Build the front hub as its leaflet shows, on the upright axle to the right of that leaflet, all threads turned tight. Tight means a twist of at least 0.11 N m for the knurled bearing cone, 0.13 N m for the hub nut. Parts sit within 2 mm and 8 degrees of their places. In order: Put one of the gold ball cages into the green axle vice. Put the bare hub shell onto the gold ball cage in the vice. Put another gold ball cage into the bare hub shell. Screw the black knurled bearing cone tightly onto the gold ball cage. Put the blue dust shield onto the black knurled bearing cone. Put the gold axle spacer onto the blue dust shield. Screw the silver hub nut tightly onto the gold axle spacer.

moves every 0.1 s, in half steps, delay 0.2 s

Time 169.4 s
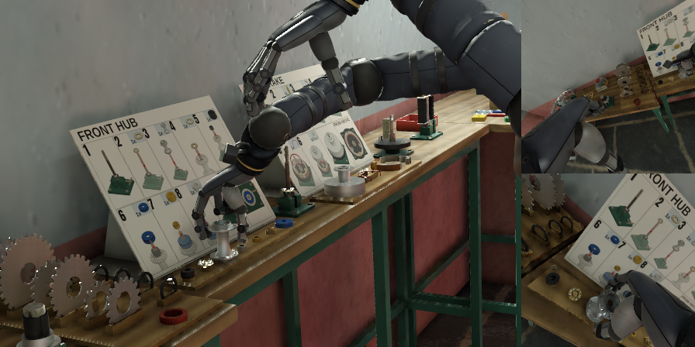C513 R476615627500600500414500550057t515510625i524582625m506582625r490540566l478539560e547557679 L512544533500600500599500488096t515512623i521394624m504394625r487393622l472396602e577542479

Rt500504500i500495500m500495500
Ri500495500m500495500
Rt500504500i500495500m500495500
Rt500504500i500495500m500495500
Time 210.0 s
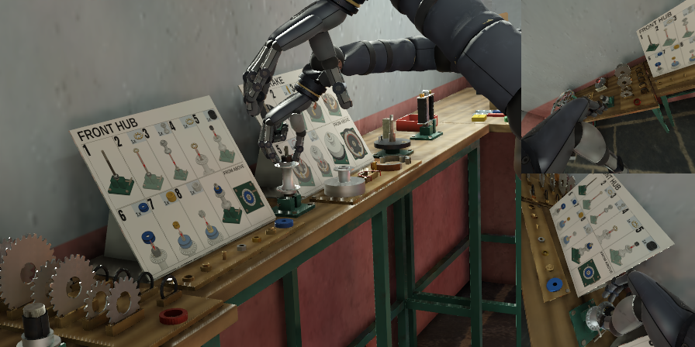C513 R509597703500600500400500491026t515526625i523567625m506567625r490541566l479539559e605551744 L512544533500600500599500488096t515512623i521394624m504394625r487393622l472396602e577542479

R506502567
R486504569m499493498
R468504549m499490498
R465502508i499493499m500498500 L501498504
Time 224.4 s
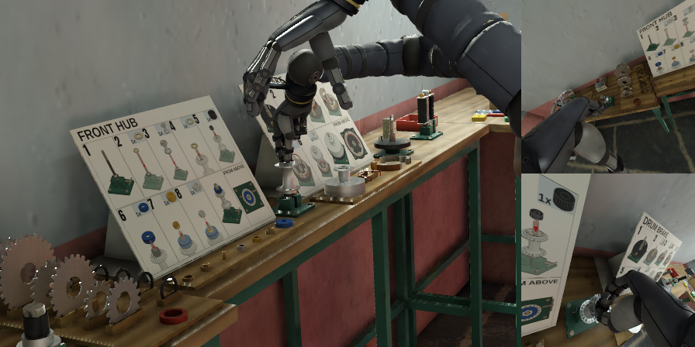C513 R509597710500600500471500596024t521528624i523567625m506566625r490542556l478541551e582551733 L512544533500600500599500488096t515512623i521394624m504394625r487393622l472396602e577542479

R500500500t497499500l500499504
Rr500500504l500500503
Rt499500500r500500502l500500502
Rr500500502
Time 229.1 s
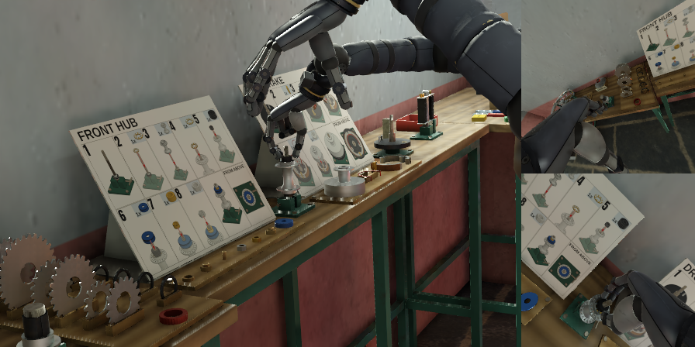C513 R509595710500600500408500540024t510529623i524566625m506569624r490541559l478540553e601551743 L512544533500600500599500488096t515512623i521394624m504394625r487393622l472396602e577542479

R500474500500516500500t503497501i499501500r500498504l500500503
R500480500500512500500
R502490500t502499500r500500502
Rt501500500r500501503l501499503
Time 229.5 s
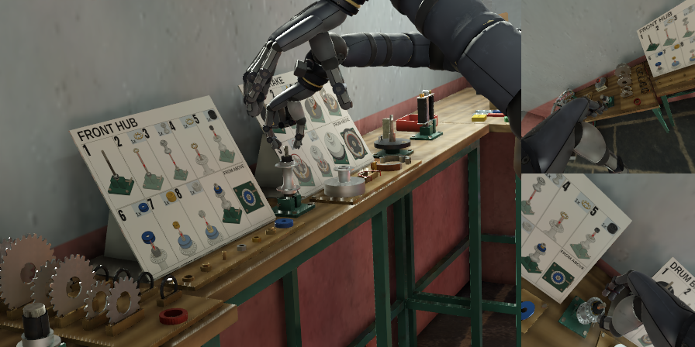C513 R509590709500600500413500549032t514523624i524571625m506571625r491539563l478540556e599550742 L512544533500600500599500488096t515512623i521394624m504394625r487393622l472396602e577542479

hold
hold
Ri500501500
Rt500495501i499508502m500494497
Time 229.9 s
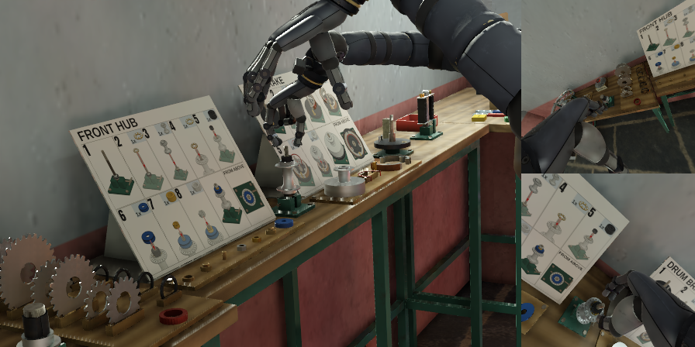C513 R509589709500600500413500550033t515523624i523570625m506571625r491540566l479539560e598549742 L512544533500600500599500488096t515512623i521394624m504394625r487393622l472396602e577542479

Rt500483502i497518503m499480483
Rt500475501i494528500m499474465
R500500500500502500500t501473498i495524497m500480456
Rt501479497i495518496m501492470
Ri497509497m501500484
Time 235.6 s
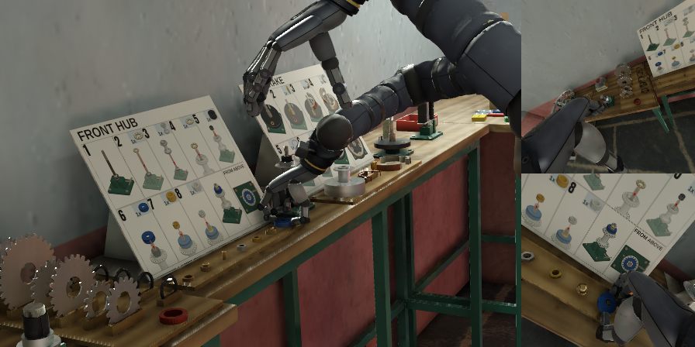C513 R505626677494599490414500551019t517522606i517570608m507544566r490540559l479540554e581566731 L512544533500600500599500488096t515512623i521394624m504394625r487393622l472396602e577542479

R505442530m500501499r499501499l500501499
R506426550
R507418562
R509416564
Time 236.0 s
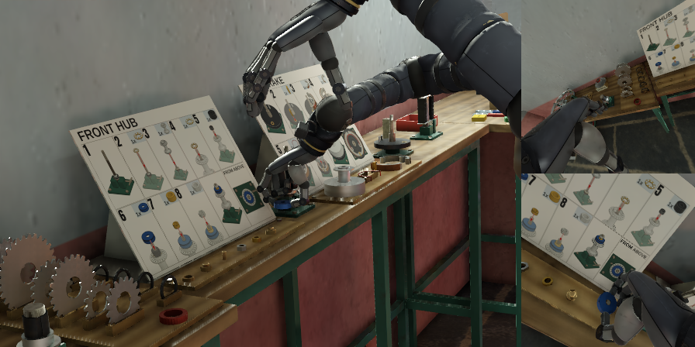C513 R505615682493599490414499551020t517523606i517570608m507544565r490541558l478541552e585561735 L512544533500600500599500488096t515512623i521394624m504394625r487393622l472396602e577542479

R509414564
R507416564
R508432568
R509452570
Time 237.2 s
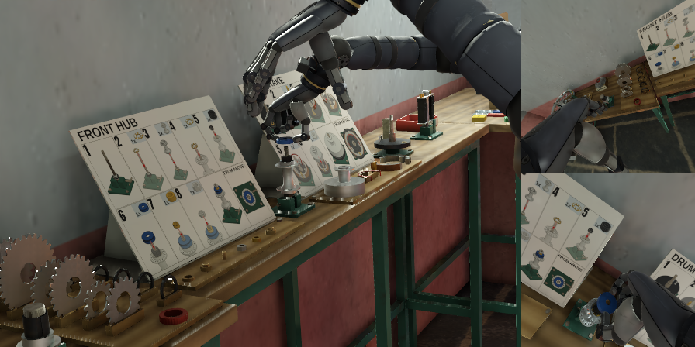C513 R509592710494599490414500550020t517523606i517570608m507545564r490541558l478541552e604552743 L512544533500600500599500488096t515512623i521394624m504394625r487393622l472396602e577542479

R500512502
R500512500
R501516498
R501520498
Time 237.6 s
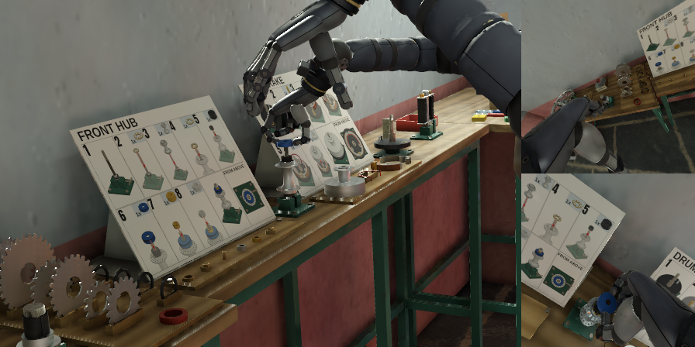C513 R509594711494599490414500550020t517523606i517570608m507545564r490541558l478541552e604552744 L512544533500600500599500488096t515512623i521394624m504394625r487393622l472396602e577542479

R500526500
R500528502
R500524500
R500516500
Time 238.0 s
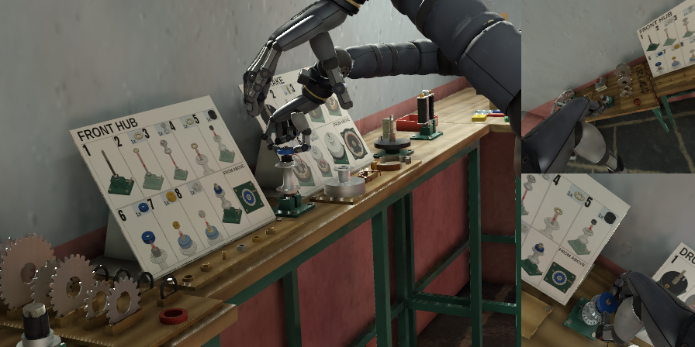C513 R509599710494599490414500550020t517523606i517570608m507545564r490541558l478541552e604554744 L512544533500600500599500488096t515512623i521394624m504394625r487393622l472396602e577542479

hold
hold
hold
Rt500501499i501498499
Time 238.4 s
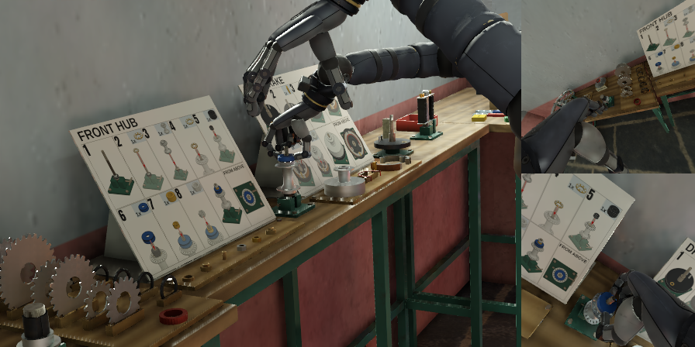C513 R509601710494599490414500550020t517523606i517570608m507545564r490541558l478541552e604554744 L512544533500600500599500488096t515512623i521394624m504394625r487393622l472396602e577542479

R500498500t499500500i500499500
Rt500498500i500501500
R500494500t500497500i500503500
R500478498t498496501i499504500
R498466492t499494501i499507500m500499502r500500502l500500502
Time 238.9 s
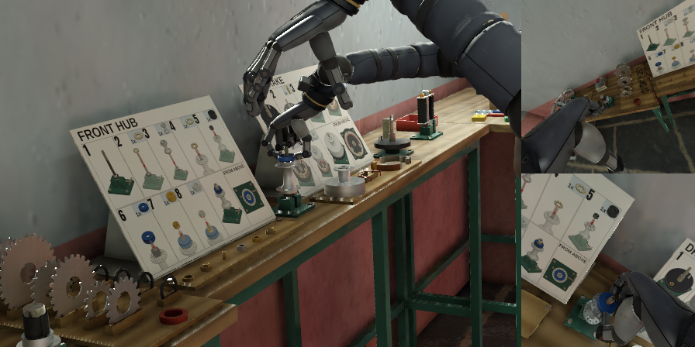C513 R509601710494599490414500550021t517522607i517571608m507545564r490541558l478541552e604554744 L512544533500600500599500488096t515512623i521394624m504394625r487393622l472396602e577542479

R492478475t499496500m500499505l500500503
R487502456501500498500i500503500m500500506r500499506l501498505
R480522433505500497500m500500506e442500479
R474534418505500497500m500500505r500499505l500499502e427508468
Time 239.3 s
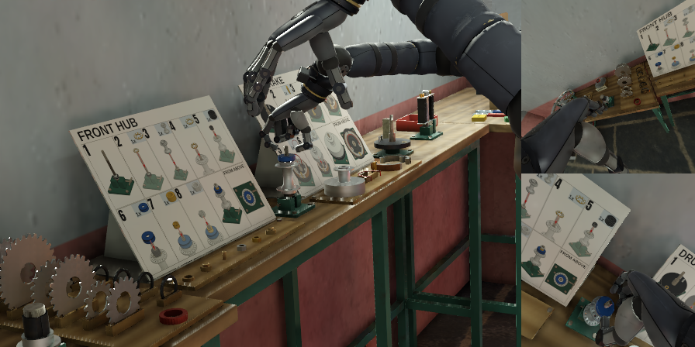C513 R508596707494599490414500550030t516516607i516578608m507543568r490541560l478541554e600554742 L512544533500600500599500488096t515512623i521394624m504394625r487393622l472396602e577542479

R470538408505500497500i500500499r500500502l500500502e421516461
R469540407505500497500r500500502
R471540406505500497500
R471538406505500497500m500500501l501500501
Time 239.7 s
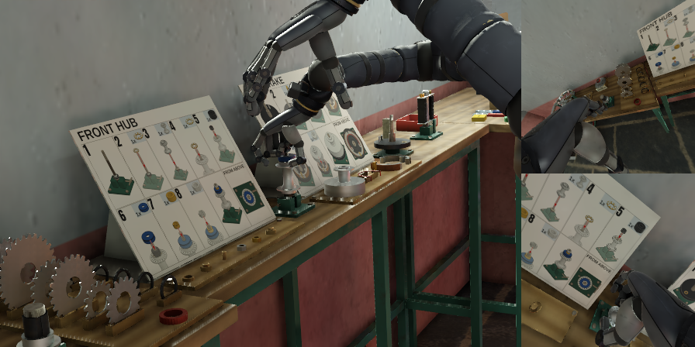C513 R503603689496600494414500550030t516516607i516578608m507543573r490540565l478539558e584556734 L512544533500600500599500488096t515512623i521394624m504394625r487393622l472396602e577543479

R471540406505500497500
R469540407506500499500
R472542410506500499500
R476542417
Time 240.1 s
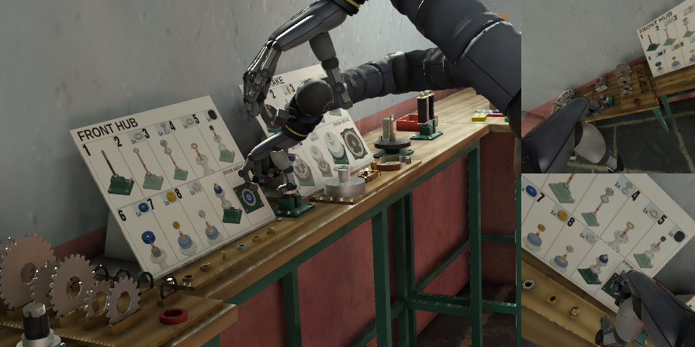C513 R496612670499600498414500551030t516516607i516578607m507543574r490540566l479539559e567561720 L512544533500600500599500488096t515512623i521394624m504394625r487393622l472396602e577543479

R481538437502500500500
R488528458
R493514481
hold
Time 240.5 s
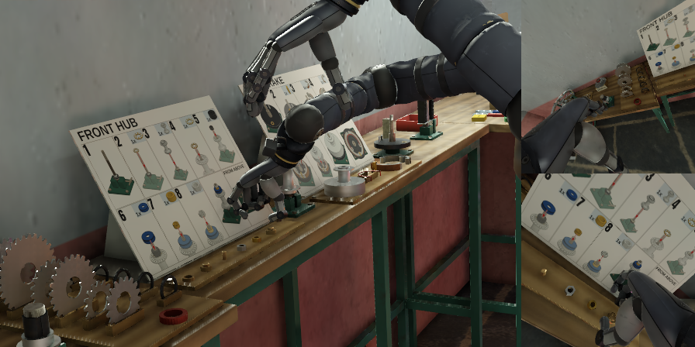C513 R492620655500600500414500550030t516516607i516578607m507543574r490540566l479539559e560564709 L512544533500600500599500488096t515512623i521394624m504394625r487393622l472396602e577543479

hold
hold
R500510500t501503500i501496501
R500522500t501505500i501490501
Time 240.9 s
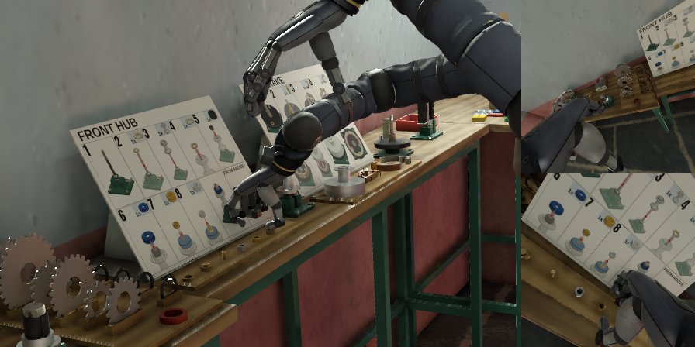C513 R491621653500600500414500550030t516516607i516578607m507543574r490540566l479539559e558565707 L512544533500600500599500488096t515512623i521394624m504394625r487393622l472396602e577543479

R502526500i500495500
R500522500t500504500i500495500
R500514500i500497500
R500510500t500502500
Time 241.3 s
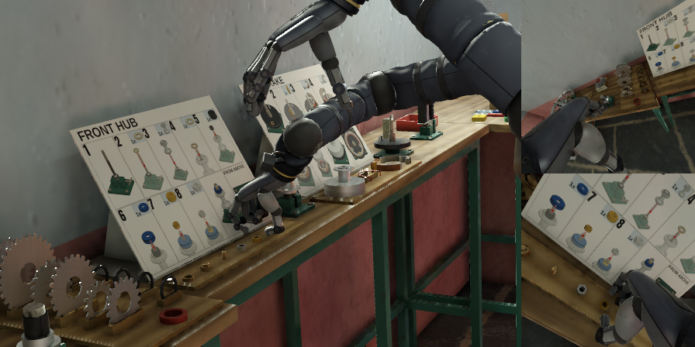C513 R491626652500600500414500551022t516520607i517571608m507543574r490540566l479539559e559568706 L512544533500600500599500488096t515512623i521394624m504394625r487393622l472396602e577543479

R500508500
R500508500t500500499i500499499
Rt501502499i501497499m500500498r500500499l500500499
Rt500500499i500499500m499500500r501500500l500499500
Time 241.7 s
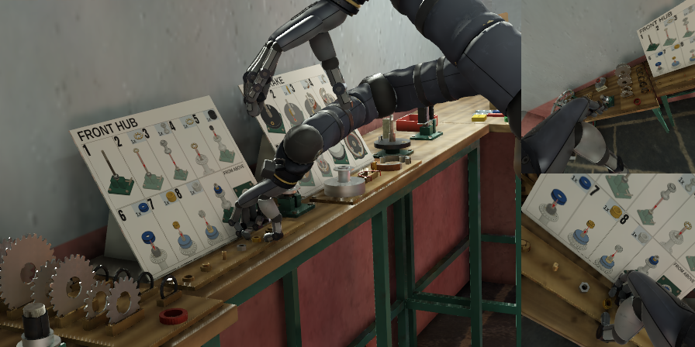C513 R491628652500600500414500550018t516523607i517568608m507543574r490540566l479539559e559568706 L512544533500600500599500488096t515512623i521394624m504394625r487393622l472396602e577543479

Rt500502500i500498500m500500499r500500499l500500499
Rt500503499i500498499m500500497r500500497l500500497
Rt500503501i500497501m500500501r500500501l500500501
Rt501504501i501496501
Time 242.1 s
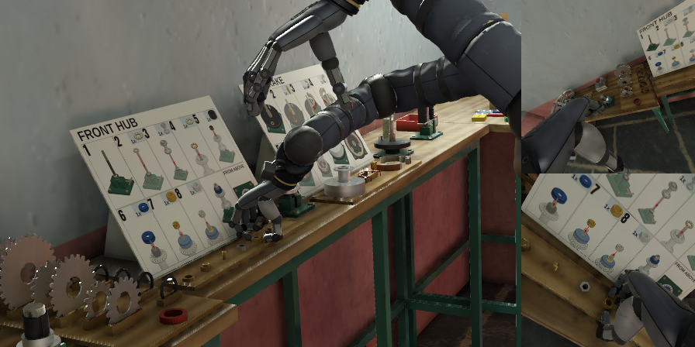C513 R491628652500600500414500550016t517524606i517566607m506543573r490540565l479539559e559569706 L512544533500600500599500488096t515512623i521394624m504394625r487393622l472396602e577543479

Rt501504501i500496501
Rt501504500i501495500
Rt500504500i500495500
Rt500503500i500495500
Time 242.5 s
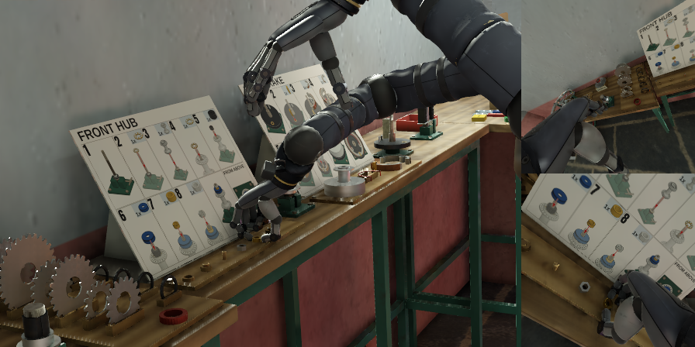C513 R491628652500600500414500550008t517529607i518561608m506543574r490540566l478539560e559569706 L512544533500600500599500488096t515512623i521394624m504394625r487393622l472396602e577543479

Rt500500499i500499499m500500499r500500499
Rt501502498i501497498m500500497r500500497l501500498
hold
Rt500504499i500496499m500500497r500500497l501501497
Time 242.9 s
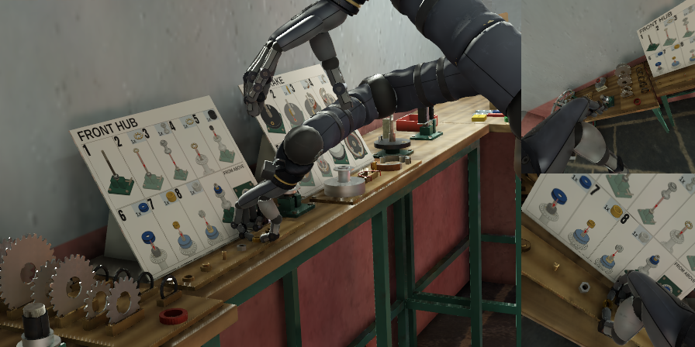C513 R491628652500600500414500550007t517530607i518560608m506543574r490540566l478539560e559568706 L512544533500600500599500488096t515512623i521394624m504394625r487393622l472396602e577543479

Ri500496499m500500497r500500497l501500497
Rm500500497
Rm500500497r500500497l500500498
Rm500500497r500500497l500500498
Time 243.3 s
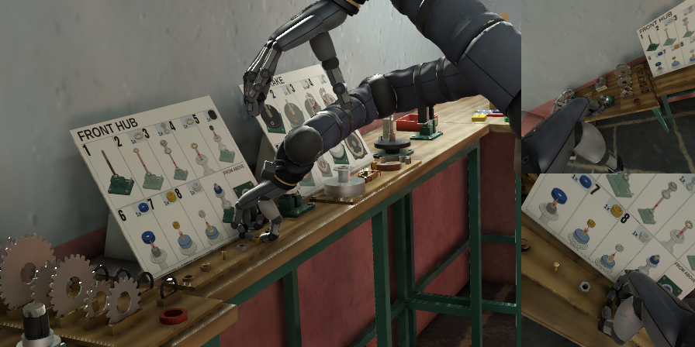C513 R491628652500600500414499550005t518531606i518560608m506543569r491540562l479539556e559569706 L512544533500600500599500488096t515512623i521394624m504394625r487393622l472396602e577543479

R500494500
R500484502m500500497r499501498l500501498
R501472506
R506464515
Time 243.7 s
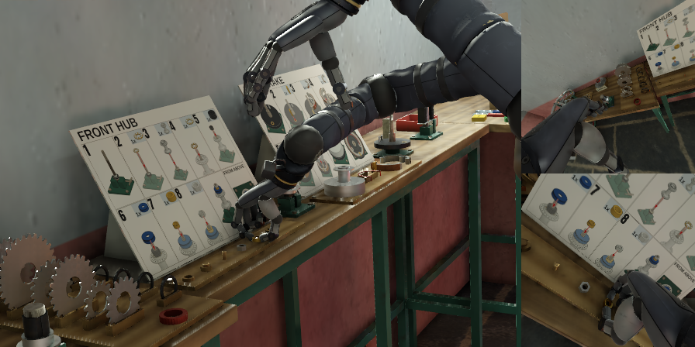C513 R491627652500600500414500550005t518532606i518560608m506543566r490540559l479539554e559568706 L512544533500600500599500488096t515512623i521394624m504394625r487393622l472396602e577543479

R512456540
R520454567i501495498m500501500r500502499l500501499
R526452584
R527450588
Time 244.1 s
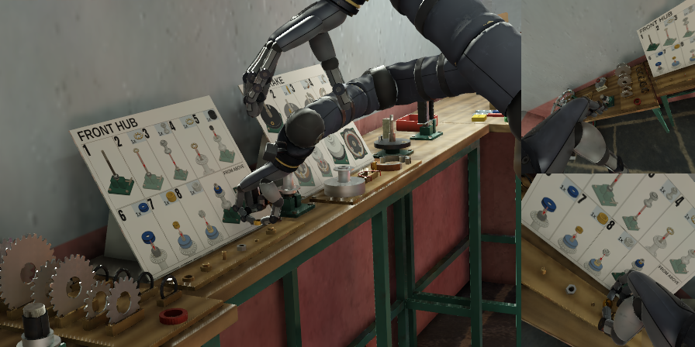C513 R494618660500600500414499550005t518532606i518560608m506544565r490541558l478541553e563563714 L512544533500600500599500488096t515512623i521394624m504394625r487393622l472396602e577543479

R527448588
R527448588
R527450588
R527450588
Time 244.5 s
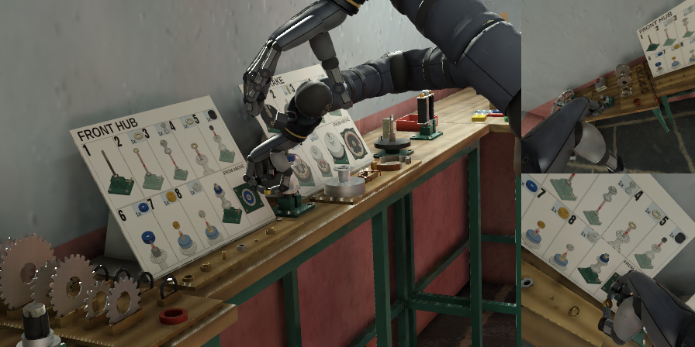C513 R499607679499600500414499550005t518532606i518560608m506544565r490542557l478541552e575557728 L512544533500600500599500488096t515512623i521394624m504394625r487393622l472396602e577543479

R527450588
R527448588
R526454582
R522460573
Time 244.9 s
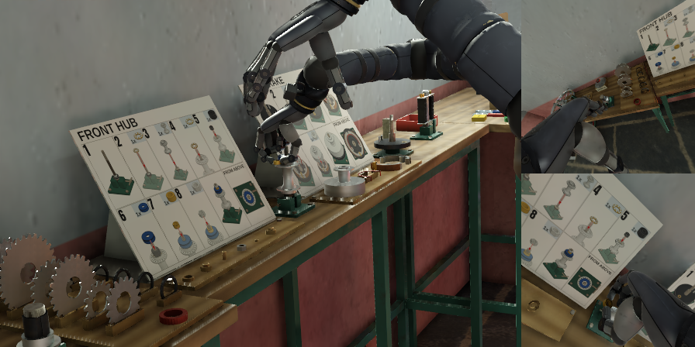C513 R504598696499600500414499550005t518532606i518560608m506544565r490542557l478541552e586553736 L512544533500600500599500488096t515512623i521394624m504394625r487393622l472396602e577543479

R515478552
R509494531
R503502514
R501502504
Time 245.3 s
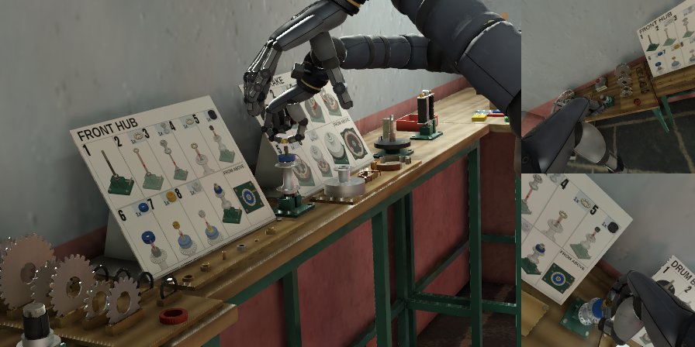C513 R509591710500600500414500550005t518532606i518560608m506544565r490542557l478541552e598550742 L512544533500600500599500488096t515512623i521394624m504394625r487393622l472396602e577543479

hold
hold
R500504500
R500510500
R500512500
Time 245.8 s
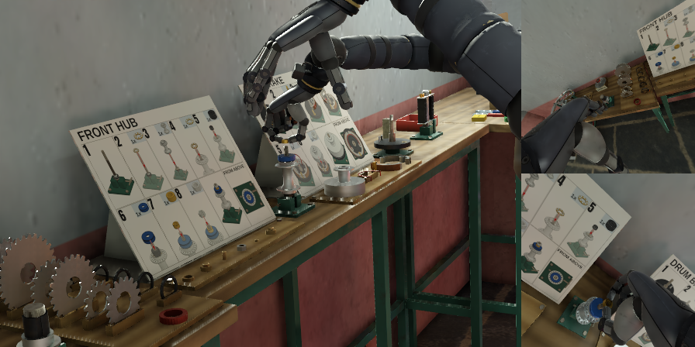C513 R509592710500600500414500550005t518532606i518560608m506544565r490542557l478541552e599551742 L512544533500600500599500488096t515512623i521394624m504394625r487393622l472396602e577543479

R500514500
R500518500
R500524500
R500522500
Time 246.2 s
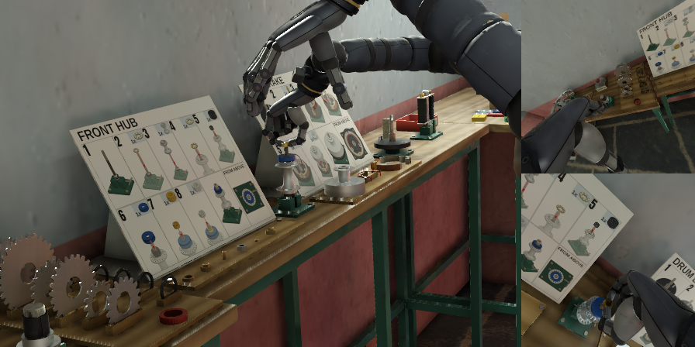C513 R509595710500600500414500550005t518532606i518560608m506544565r490542557l478541552e599552742 L512544533500600500599500488096t515512623i521394624m504394625r487393622l472396602e577543479

R500516500
hold
hold
hold
